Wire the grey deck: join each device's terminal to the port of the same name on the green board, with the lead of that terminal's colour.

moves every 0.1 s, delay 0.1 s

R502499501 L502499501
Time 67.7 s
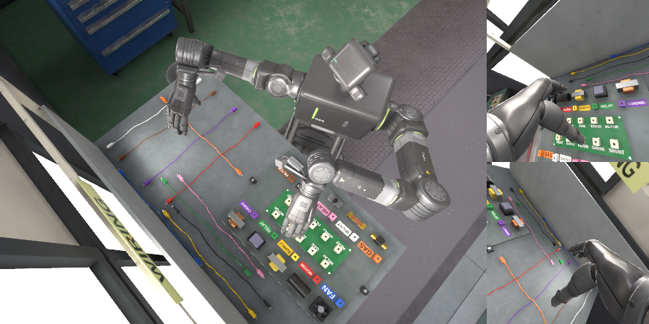C571 R460718360500600500462500408096t515488623i521606624m504606625r487607622l472604602e463727434 L541731283500600500538500593096t515512623i521394624m504394625r487393622l472396602e628700288

Lm500502500
Li498500500m500519499r500511501l500502501
Li496500500m500544485r500542494l502524507
Li495500500m501555462r502564467l506554496
Lm502542456r503552448l507562468
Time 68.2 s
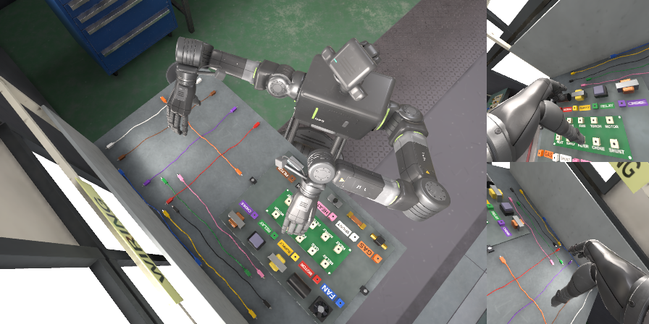C571 R460718360500600500462500408096t515488623i521606624m504606625r487607622l472604602e463727434 L541731283500600500538500593086t515512623i518395624m504427618r487422620l473410608e628700288

Li498500500m502519468r502523455l504538454
Lm501505487r501503475l502512463
Lm501501494l500499483
Lm500500495r500500498
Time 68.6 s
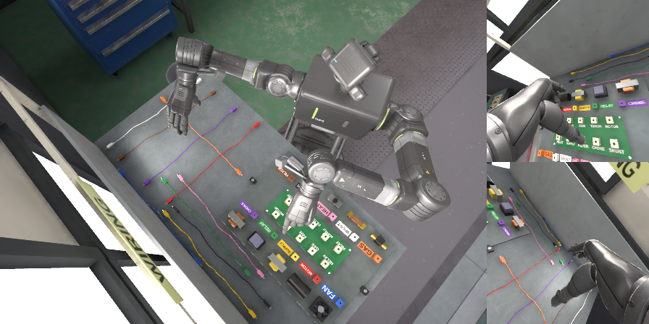C571 R460718360500600500462500408096t515488623i521606624m504606625r487607622l472604602e463727434 L541731283500600500538500593071t515512623i516395624m506457579r490460568l478461563e628700288

Rm500498500 Lr500500498
Ri498500500m500481499r500489501l500498501 Lr500500499
Ri496500500m500456485r500458494l502476507 Ll501500499
Ri495500500m502444462r502436467l506446496
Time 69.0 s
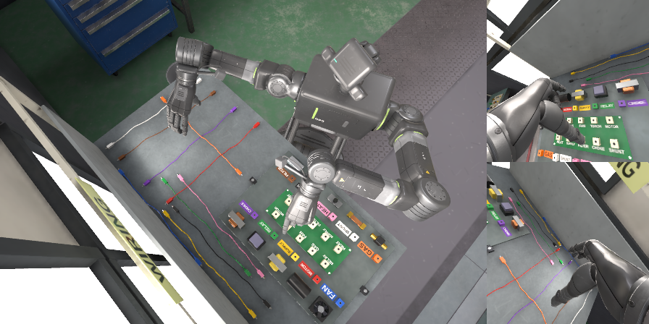C571 R460718360500600500462500408096t515488623i520606624m504595625r487600622l472603603e463727434 L541731283500600500538500593072t515512623i516395624m506457574r490460566l478461560e628700288

Rm502458456r503448447l507438468
Ri498500500m502482468r502476456l504462454
Rm501496486l502488462
Rm500499494l500500484
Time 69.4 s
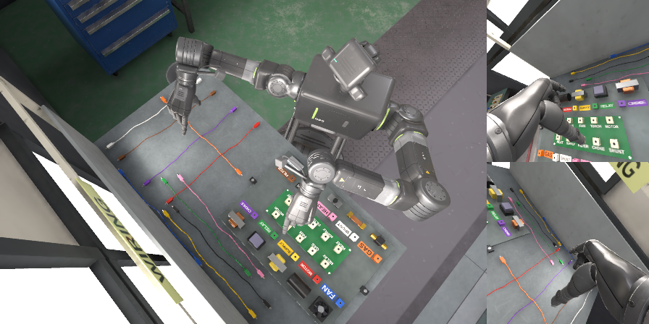C571 R460718360500600500462500408071t515488623i516604624m506544580r490540572l478538570e463727434 L541731283500600500538500593072t515512623i516394624m506457574r490460566l479461560e628700288

Rm500500496r500501495l501500494
Rm500500497r500500498 L502500499
Rr500500498 L506500495500499502500
Rr500500498 L512501487501497504500
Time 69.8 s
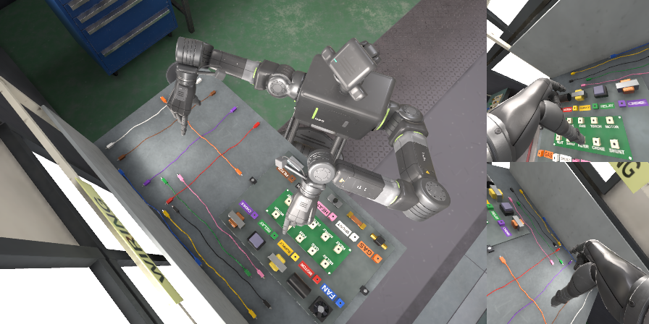C571 R460718360500600500462500408072t515488623i516605624m506544575r490540568l479539560e463727434 L541731283500600500538500593072t515512623i516395624m506457574r490460566l479461560e628700288

R502499500r500500498 L521501479503494506500
L529503471503492507500e523519491
L538505464503490509500
L545508459503488510500
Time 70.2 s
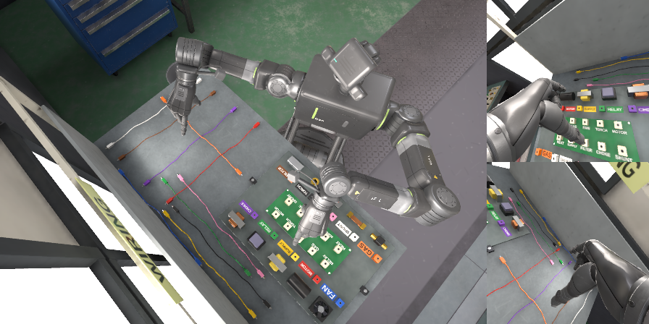C571 R460718360500600500462500408072t515488623i516605624m506544575r490540566l479539559e463727434 L549732273491600503530500596072t515512623i516394624m506457574r490460566l479461560e637704285

L552509457503486510500
L559511458502484510500e548528500
L565513460501484509500e549530504
L567515464501484508500e549528509
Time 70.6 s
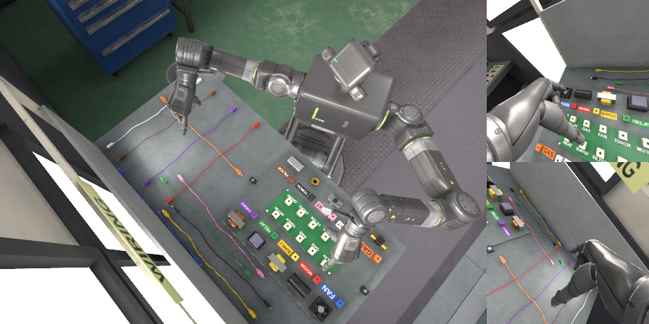C571 R460718360500600500462500408072t515488623i516605624m506544575r490540566l479539559e463727434 L570736255476597504509499600072t515512623i516394624m506457574r490460566l479461560e657715283

L565514470500484506500e545522513
L561513476499485505500e539518515
L555511482498487503500e533515515
L546509487498490502500e525511513
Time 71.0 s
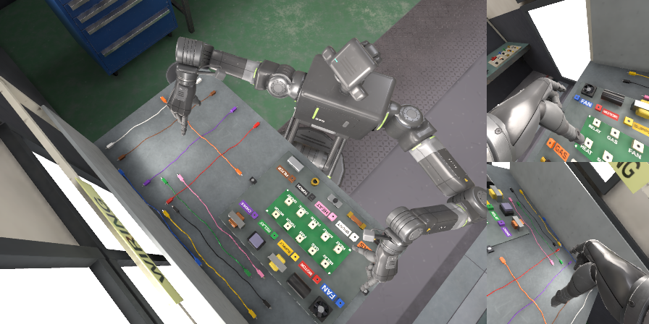C571 R460717360500600500462500408072t515488623i516605624m506544575r490540566l479539559e463727433 L595742242468595497488499599072t515512623i516394624m506457574r490460566l479461560e678725289

L535507492499492501500
L522504496500495501500
L510501499
hold
